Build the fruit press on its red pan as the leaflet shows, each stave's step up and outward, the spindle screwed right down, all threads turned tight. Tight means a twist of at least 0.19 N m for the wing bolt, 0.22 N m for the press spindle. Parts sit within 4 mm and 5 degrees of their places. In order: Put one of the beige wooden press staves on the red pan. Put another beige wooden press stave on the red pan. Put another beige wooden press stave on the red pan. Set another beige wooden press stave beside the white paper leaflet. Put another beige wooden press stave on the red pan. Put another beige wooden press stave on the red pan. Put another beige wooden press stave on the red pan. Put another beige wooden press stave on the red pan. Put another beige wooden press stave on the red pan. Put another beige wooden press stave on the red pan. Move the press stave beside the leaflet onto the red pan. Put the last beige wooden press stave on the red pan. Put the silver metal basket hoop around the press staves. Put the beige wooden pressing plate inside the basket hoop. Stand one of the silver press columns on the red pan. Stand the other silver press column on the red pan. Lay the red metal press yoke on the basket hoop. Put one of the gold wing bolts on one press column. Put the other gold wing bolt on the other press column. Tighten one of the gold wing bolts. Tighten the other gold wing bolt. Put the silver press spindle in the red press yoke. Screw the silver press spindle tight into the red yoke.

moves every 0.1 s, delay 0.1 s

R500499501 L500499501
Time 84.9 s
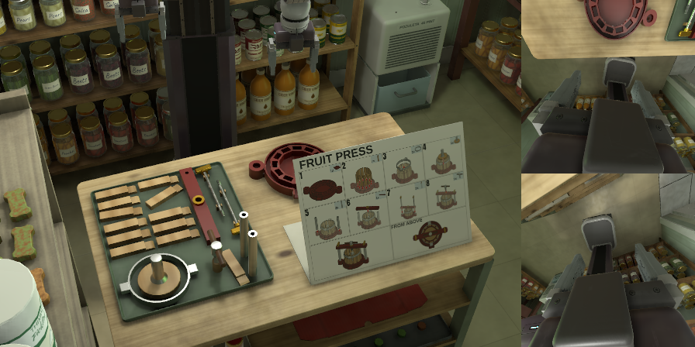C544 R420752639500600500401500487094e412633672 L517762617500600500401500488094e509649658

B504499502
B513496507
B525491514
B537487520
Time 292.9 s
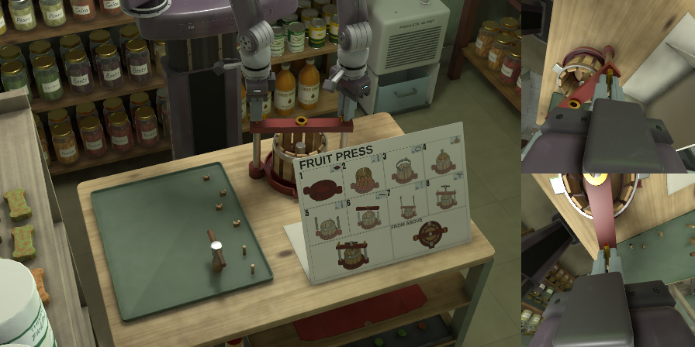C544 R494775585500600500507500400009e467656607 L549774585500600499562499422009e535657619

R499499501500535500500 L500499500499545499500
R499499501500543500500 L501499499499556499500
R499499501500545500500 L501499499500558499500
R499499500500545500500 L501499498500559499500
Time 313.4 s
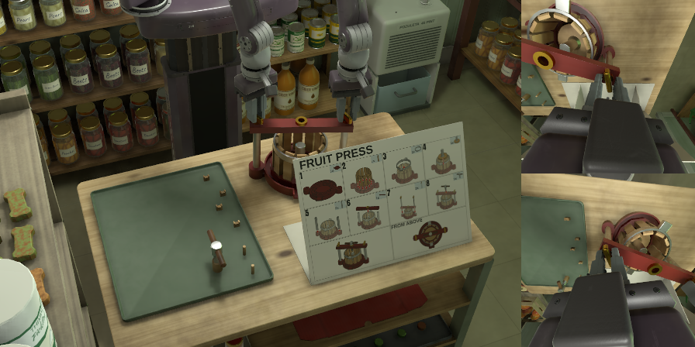C544 R494775585500600500582500557009e467657608 L550774584500600499599500514013e535659621

L498499501
hold
R497500501500513500500 L498499501500512500500
R497500501500537500500 L498499501500535500500
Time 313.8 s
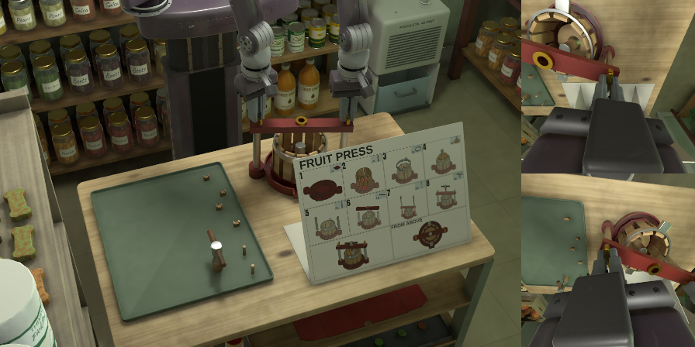C544 R494775585500600500583500555009e466657608 L550775584500600499599500512009e535659621

R497500501501554500500 L498499501500551499500
R497500501501560500500 L499499501500556499500
R497500500501561500500 L499499501500557499500
R496500500501561501500 L500499500500558499500
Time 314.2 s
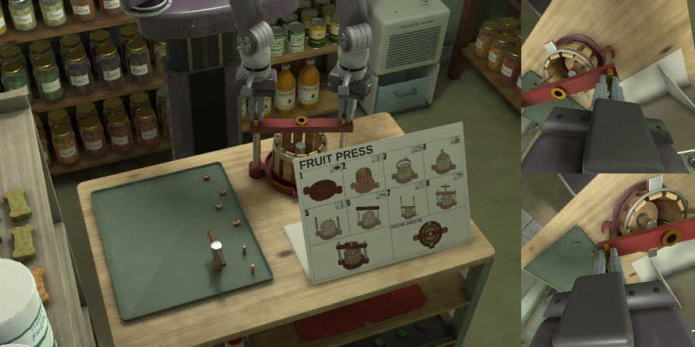C544 R494775585501600500598499483009e466657608 L549775584500600499582499443009e535659621

R496500501501561501500 L500499500500558499500
R496500501501561500500 L500499500500558499500
R495500501501561500500 L501499499500557499500
R495500501501561500500 L501499499499557498500
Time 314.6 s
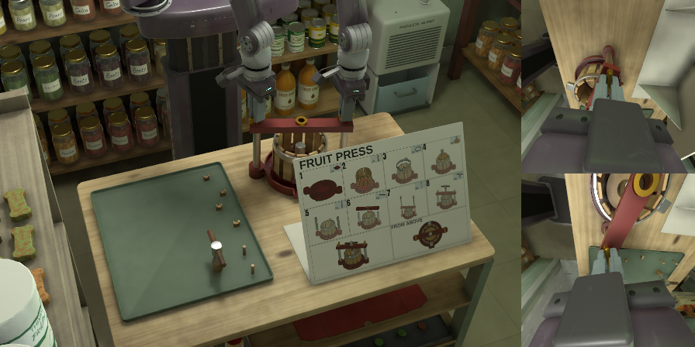C544 R495776585501600499549499413009e467657608 L549775585499600499511499401009e535659621

R495500501501561500500 L501499498499557498500
R495500502502561500500 L501499498499558498500
R495500502502560500500 L501499497499558499500
R495500502501561500500 L501499497499558499500
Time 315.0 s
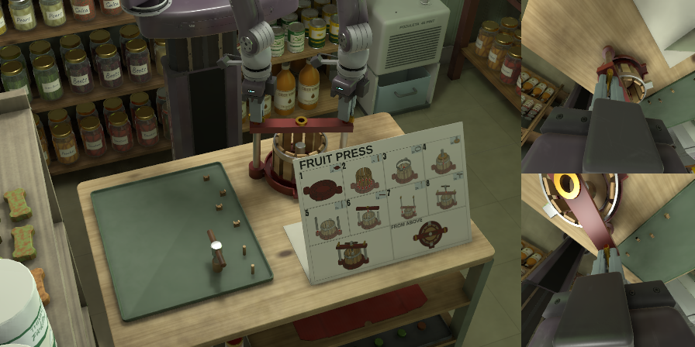C544 R495776584501600499463500407009e467657608 L549775585499600500434499425009e535659621

R495500503501561501500 L500499496499557499500
R495500503501561500500 L500499496498557499500
R496500503502561500500 L499499495498558499500
R496500503502561500500 L499499495498558499500
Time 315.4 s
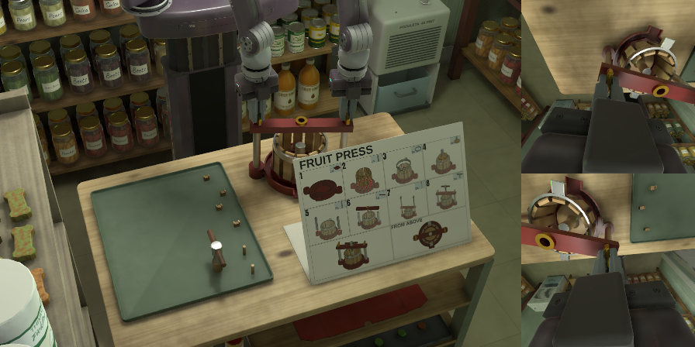C544 R494776584501600499405500470009e467657608 L550775586500600500400500500009e535659621

R496500503502561500500 L498499495498557499500
R497500503502561500500 L498499495498557500500
R497500503502560500500 L497499496498557500500
R497500503502560499500 L497499496498558500500
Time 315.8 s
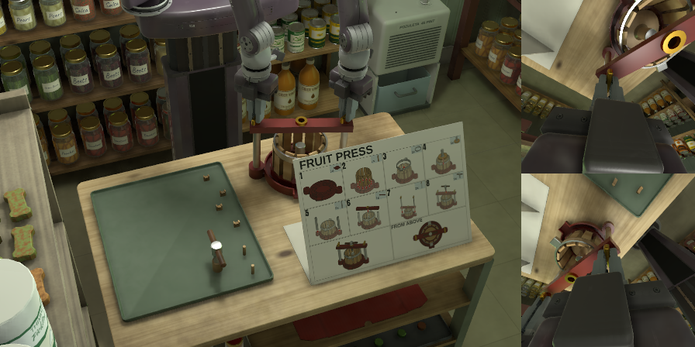C544 R494776584500600499416500555009e467657608 L550775585501600500434500575009e535659621

R497500503501561499500 L496499496499558500500
R498500503501561499500 L496499497499557500500
R498500503501561499500 L496499497499557500500
R498500502501561499500 L496499498499557500500
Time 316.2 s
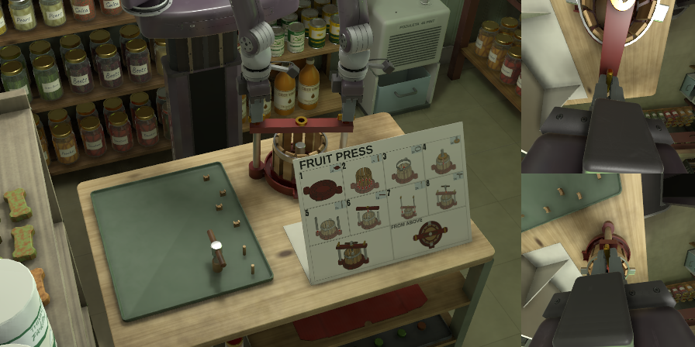C544 R494776584499600499489501599009e467657608 L550775585501600500512500599009e535659621

R498500502500548499500 L496499499499545500500
R498500502500524499500 L496499499499523501500
hold
hold
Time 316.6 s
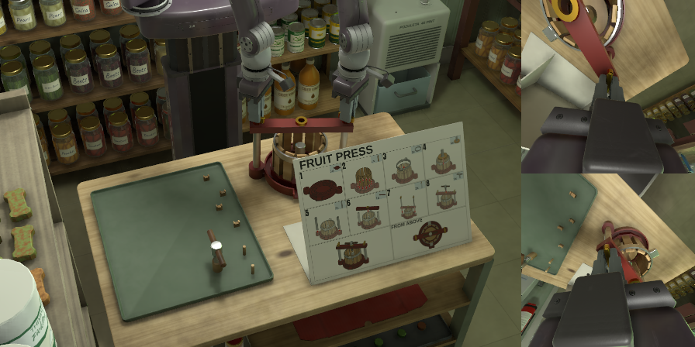C544 R494776585500600500542500591009e467657608 L550775585501600499559500581009e535659621

hold
R498500501500501499540 L496499499500500500540
R498500501500501499540 L496499500500500500540
R498499501500500499540 L497499500499500500531
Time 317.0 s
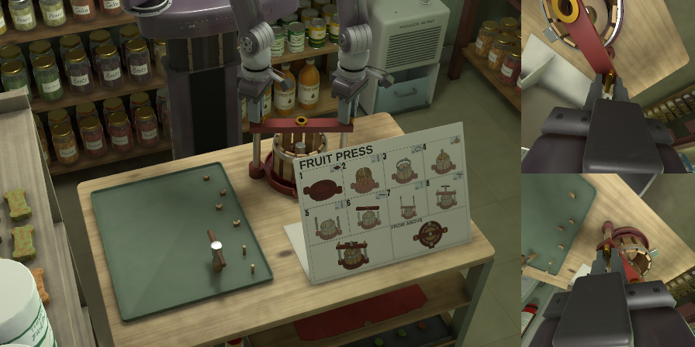C544 R494776585500600500543500590029e467657608 L550775584501600499559500580038e535659620

R499499501500500500510
R500499501500500500500
hold
hold
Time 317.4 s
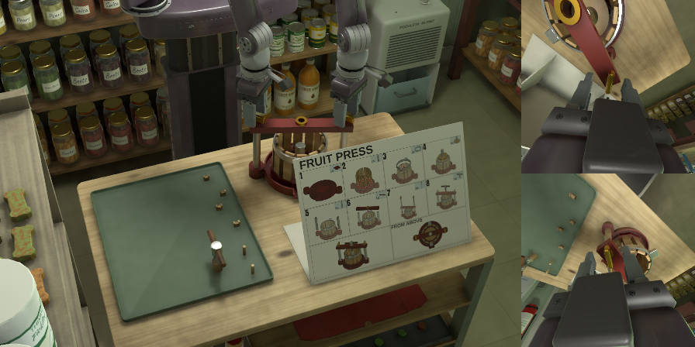C544 R493776585500600500543500591054e467657608 L549775584501600498559501580053e535659621

hold
R499499501500488500500 L498499501500488500500
R499499501500467500500 L499499501500467501500
R499499501500453500500 L499499501500452501500
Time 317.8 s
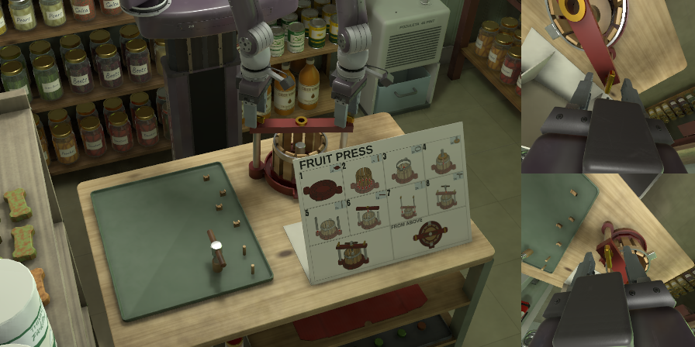C544 R494776585500600500530500595054e467657608 L549775584501600499548501587053e535659621

R499500501500448500500 L499499501500448500500
R499500500500447499500 L499499501500447500500
R499499500500447499500 L499499500500447500500
R498499501499447500500 L499499500500447500500
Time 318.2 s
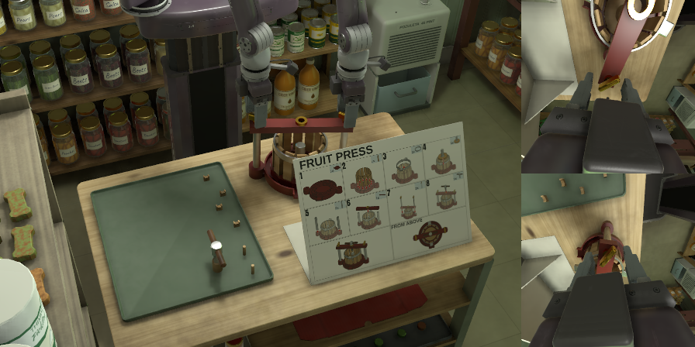C544 R494776585500600500456500590054e467657608 L550775584500600499473501596053e535659621

R498499501499447500500 L499499501500447500500
R499499501500447500500 L499499501500447501500
R499499501500447500500 L499499501500447501500
R499500501500447500500 L499499501500447500500
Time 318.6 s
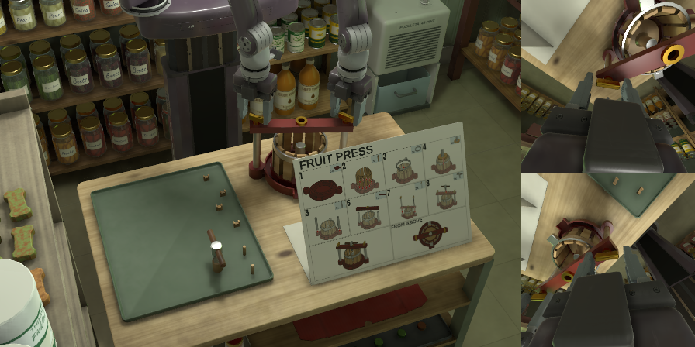C544 R494776585500600500405500532054e467657608 L550775584500600499413501550053e535660621

R499500501500447500500 L499499501500447500500
R499499501500447500500 L499499501500447500500
R499499501500447500500 L499499501500447500500
R499499501499447500500 L499499500499448500500
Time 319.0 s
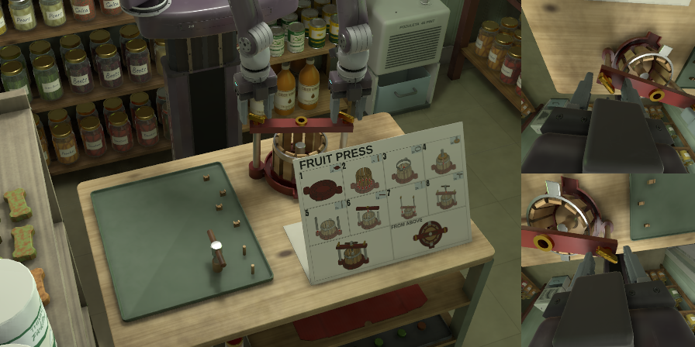C544 R494776585500600500410500456054e467657608 L550775584500600499404500474053e535660621

R499500501499447500500 L499499500499447500500
R499499501500459500460 L499499501500459501460
R499499501500480500460 L499499501500480500460
R499499500500495500460 L499499501500494500460
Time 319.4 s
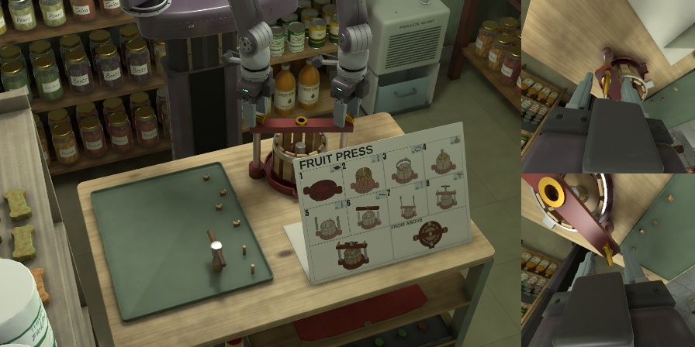C544 R494776585500600500456500410034e467657608 L550775584500600499439499420040e535660621

R499500501500500500481 L499499501500500500475
hold
R499499501
R499499501500512500500
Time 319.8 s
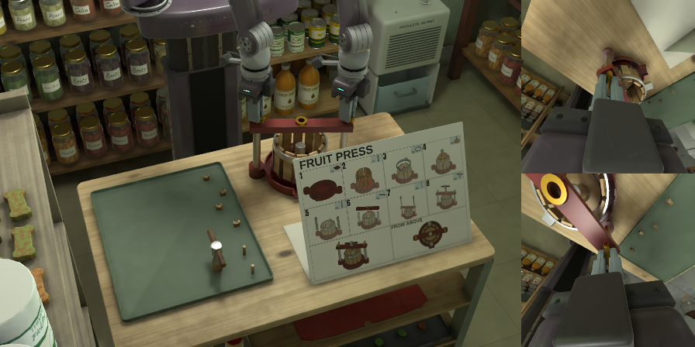C544 R494776585500600500458500409009e467657608 L550775585500600499441500419009e535660621

R499500501500533500500
R499500501500548500500
R498500501500553500500
R498500500500542500500
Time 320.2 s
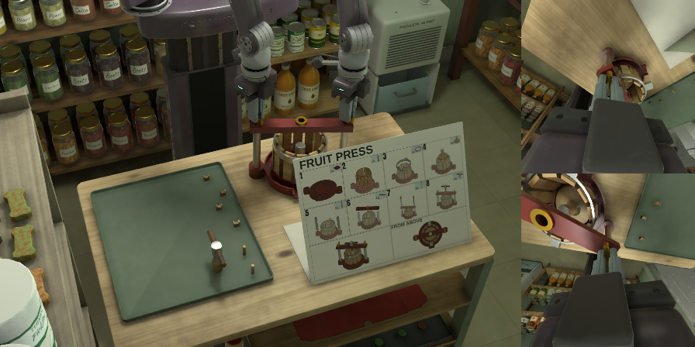C544 R494776585500600500419500442009e467657608 L550775585500600499441500419009e535660621

R498500500500521500500
hold
hold
R497500500500521499505 L497499499499521500505
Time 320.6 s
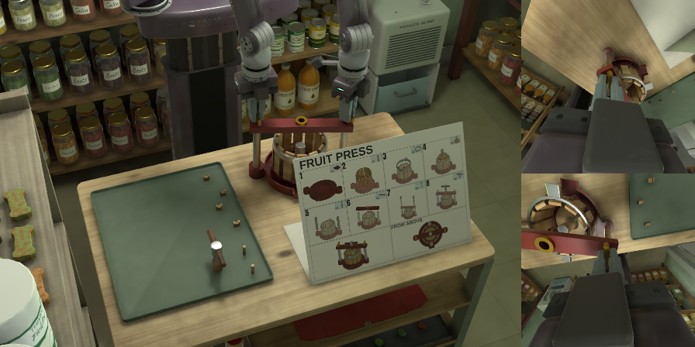C544 R494776585500600500406500467009e467657608 L550775585500600499441500419009e535660621

R497500500500542499500 L497499499499542500500
R497500500500550500500 L497499499500551500500
R497500500501551500500 L498499499500552499500
R496500500501551500500 L498499499500552499500
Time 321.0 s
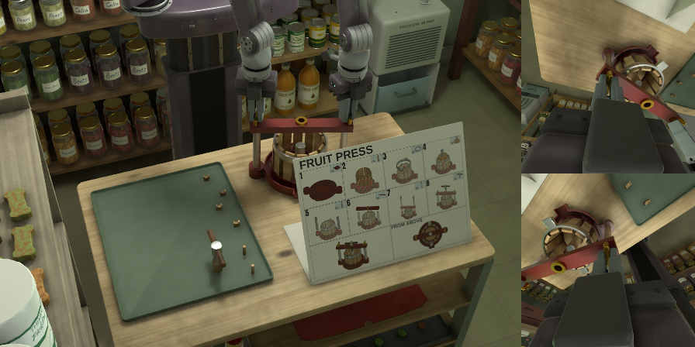C544 R494776585500600500403500524009e467657608 L550775585500600499406500465009e535660621

R496500500500552500500 L498499499499552499500
R495500500500553501500 L498499499499553500500
R495500500500550501505 L498499500500550499505
R495500501500532500505 L498499500500532499505
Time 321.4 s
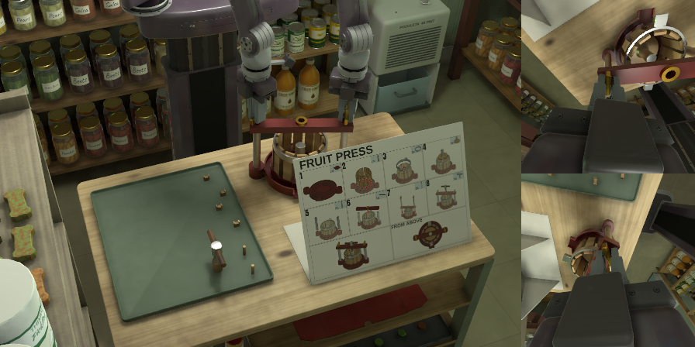C544 R494776585500600500444500583015e467657608 L550775584500600499407500537015e535660621

R496500502500514500505 L499499501500514499505
R496500502500505500505 L499499501500505500505
hold
R496500502501502501505 L499499501500502500505
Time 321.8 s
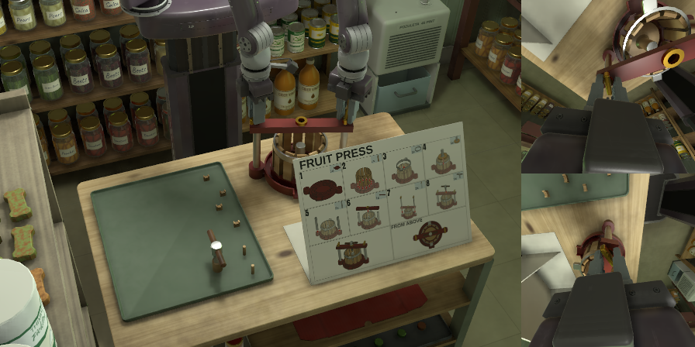C544 R494776585501600499460501592020e467657608 L550775584500600499416501554019e535660621

hold
hold
R496500502500501500517 L499499501500501499518
hold
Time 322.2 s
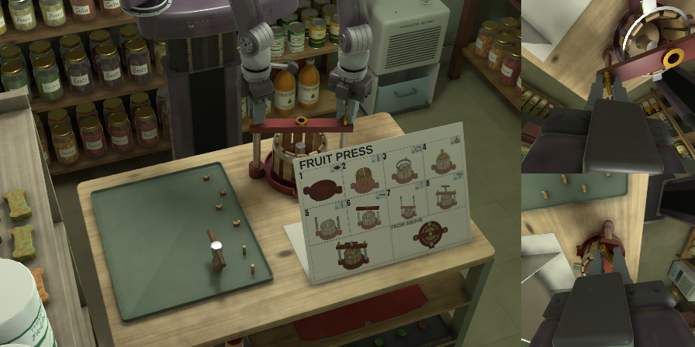C544 R494776585500600500461500592033e467657608 L550775584500600499416501554033e535660621

R499498501 L498498501
R500492500 L499492501
R499485499 L500485502500499500500
R497483495500497500500 L501482509500495500500
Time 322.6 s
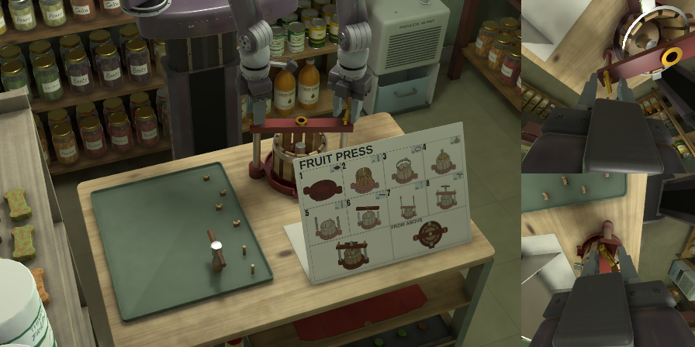C544 R494774585500600500462500592037e466657609 L550773584501600499416501555037e535659621

R495484487499492500500 L501484520500488500500
R491490472498484500500 L504489536500477500500
R488495459497477500500 L506493550500468501500
R484501448497472500500 L508496560500461501500
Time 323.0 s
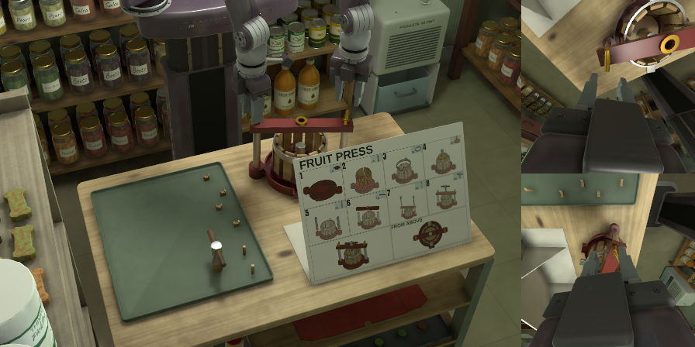C544 R491769576501600498447502585037e462653607 L551767595501600498405501532037e535652628

R483505441496468500500 L509496566501457501500
R481509439495466500500 L510496568501456500500
R481511439494466501500 L509496569501456500500
R481513440494467501500 L509496568501456501500
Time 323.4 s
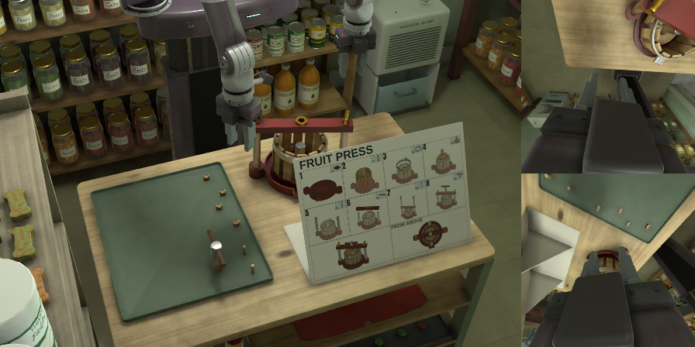C544 R484772551503600494414505551037e457660595 L556766623500600498404500471037e539645642

R482516440494468502500 L509496568502456501500
R483519440494468502500 L509496568502455500500
R483521441494468502500 L509496568502456500500
R483523443493470502500 L509496569502456501500
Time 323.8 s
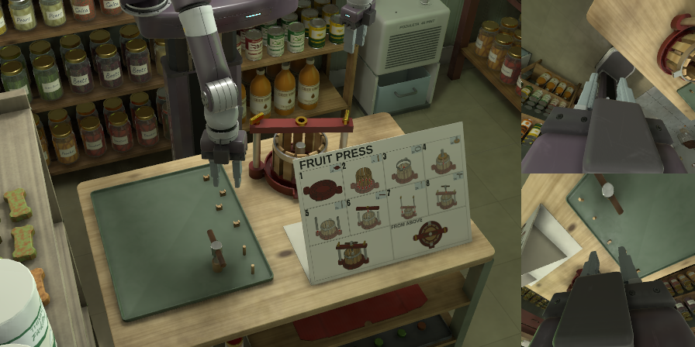C544 R476779526504599489400505506037e453673582 L561764651500600498442498419037e543641659

R485525448493473503500 L509497568502456501500
R489527461495479502500 L508497563502460500500
R493527474496486501500 L508497555502465500500
R497523485 L506498541502474500500
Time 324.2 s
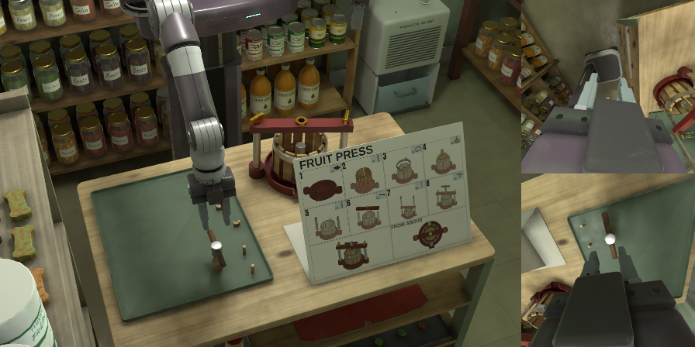C544 R471790507506599485404501471037e448695572 L565763678500600498498498400037e545639677

R500517493498498500500 L503499527502484500500
R501510498 L501499515501492500500
hold
L500499502
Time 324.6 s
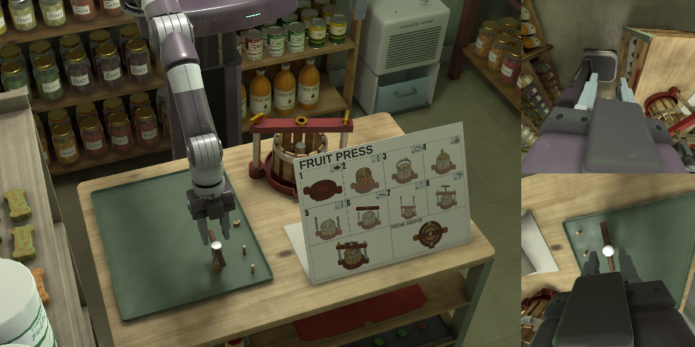C544 R471796504506598484406500467037e447706571 L567763687500600499519499402037e546639684

hold
hold
hold
hold
